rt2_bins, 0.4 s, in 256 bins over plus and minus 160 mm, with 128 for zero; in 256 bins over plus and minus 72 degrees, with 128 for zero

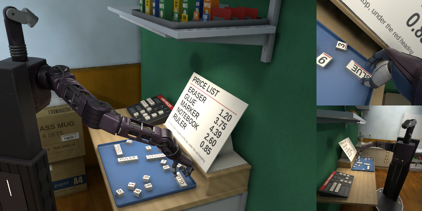R -26 -708 48, -5 9 -99, 49 -87 -10, 31, tips 12 18 104, 20 61 105, 5 61 105, -9 34 56, -18 33 50. Base. Camera -951 -801 758, 90 18 -40, 20 -98 1

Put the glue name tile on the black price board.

0 129 128 127 128 128 128 158 128 128 128 128 128 128 128 128 128 128 128 128 128 128 128 128 128 128
